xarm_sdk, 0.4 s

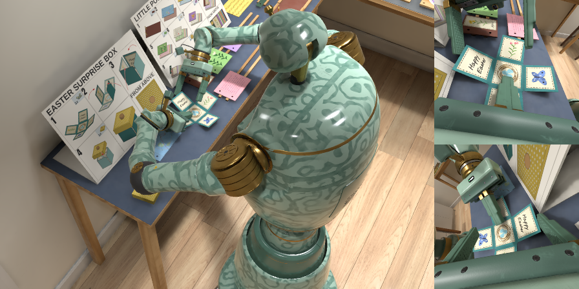R 520 -104 52, -22 78 -58, 90 -6 -43, 110. L 481 -56 16, -6 -82 -57, -100 6 1, 0. Base. Camera -326 817 1464, 36 -47 -81, -79 -62 0
right.set_servo_cartesian([520.0, -104.5, 51.9, -143.7, -43.7, 59.1])
right.set_gripper_position(850)
left.set_servo_cartesian([481.3, -56.4, 16.3, 179.1, -55.3, -93.0])
left.set_gripper_position(0)
base.move(0.0, 0.0, 0.0)

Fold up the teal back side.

right.set_servo_cartesian([506.2, -101.6, 62.5, -149.7, -46.0, 63.2])
left.set_servo_cartesian([481.2, -56.2, 14.5, 179.0, -55.0, -92.9])
base.move(0.2, -0.1, 0.0)
